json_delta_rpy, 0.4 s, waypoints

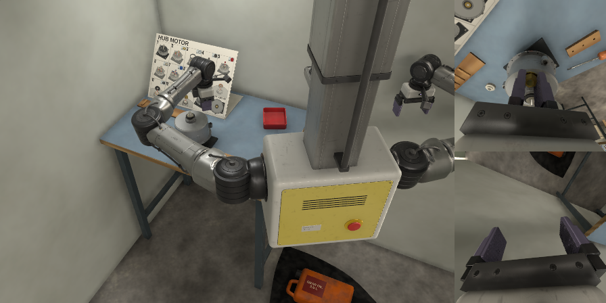R 401 -434 1022, 0 0 -100, 0 100 0, 94. L 594 300 968, 0 0 -100, -98 -19 0, 18. Base. Camera -668 272 1922, 72 -3 -69, -8 -100 -4

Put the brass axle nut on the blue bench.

{"right": {"position": {"x": -0.3, "y": 0.1, "z": -0.2}}, "left": {"position": {"x": 33.2, "y": -72.5, "z": -99.5}, "rotation": {"roll": -0.3, "pitch": -0.6, "yaw": -7.5}, "grip": 0.00}, "base": {"forward": -0.1, "left": 0.0, "turn_left": 0.0}}
